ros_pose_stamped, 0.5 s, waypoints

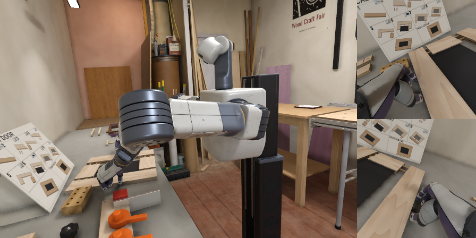R 547 -353 15, -1 34 -94, 100 2 0, 19, tips 14 23 124, 15 71 126, 6 43 74, -10 40 66, -22 39 59. L 542 14 16, 1 -34 -94, -100 -2 0, 20, tips 14 -22 125, 15 -71 125, 6 -43 75, -10 -40 66, -21 -39 59. Base. Camera 359 720 386, -15 -97 -18, -98 16 -8
right_pose: {position: {x: 0.5468, y: -0.3529, z: 0.0152}, orientation: {x: -0.690, y: -0.703, z: -0.120, w: 0.124}}
right_gripper: {position: 0.0193}
right_thumb: {thumb_x: 0.0144, thumb_y: 0.0229, thumb_z: 0.1243}
right_index: {index_x: 0.0151, index_y: 0.0712, index_z: 0.1257}
right_middle: {middle_x: 0.0061, middle_y: 0.0433, middle_z: 0.0745}
right_ring: {ring_x: -0.0098, ring_y: 0.0399, ring_z: 0.0661}
right_little: {little_x: -0.0217, little_y: 0.0393, little_z: 0.0595}
left_pose: {position: {x: 0.5416, y: 0.0141, z: 0.0160}, orientation: {x: 0.704, y: -0.688, z: 0.125, w: 0.121}}
left_gripper: {position: 0.0196}
left_thumb: {thumb_x: 0.0139, thumb_y: -0.0224, thumb_z: 0.1246}
left_index: {index_x: 0.0149, index_y: -0.0707, index_z: 0.1254}
left_middle: {middle_x: 0.0062, middle_y: -0.0433, middle_z: 0.0747}
left_ring: {ring_x: -0.0096, ring_y: -0.0401, ring_z: 0.0656}
left_little: {little_x: -0.0211, little_y: -0.0389, little_z: 0.0593}
base: {forward: 0.0000, left: 0.0000, turn_left: 0.000}

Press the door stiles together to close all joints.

right_pose: {position: {x: 0.5457, y: -0.3514, z: 0.0145}, orientation: {x: -0.689, y: -0.704, z: -0.121, w: 0.124}}
right_gripper: {position: 0.0196}
right_thumb: {thumb_x: 0.0154, thumb_y: 0.0225, thumb_z: 0.1244}
right_index: {index_x: 0.0153, index_y: 0.0712, index_z: 0.1257}
right_middle: {middle_x: 0.0061, middle_y: 0.0433, middle_z: 0.0746}
right_ring: {ring_x: -0.0098, ring_y: 0.0398, ring_z: 0.0662}
right_little: {little_x: -0.0212, little_y: 0.0393, little_z: 0.0598}
left_pose: {position: {x: 0.5409, y: -0.0154, z: 0.0162}, orientation: {x: 0.701, y: -0.692, z: 0.126, w: 0.121}}
left_gripper: {position: 0.0193}
left_thumb: {thumb_x: 0.0166, thumb_y: -0.0223, thumb_z: 0.1243}
left_index: {index_x: 0.0152, index_y: -0.0703, index_z: 0.1254}
left_middle: {middle_x: 0.0058, middle_y: -0.0435, middle_z: 0.0740}
left_ring: {ring_x: -0.0097, ring_y: -0.0401, ring_z: 0.0648}
left_little: {little_x: -0.0216, little_y: -0.0390, little_z: 0.0592}
base: {forward: 0.0000, left: 0.0001, turn_left: 0.001}
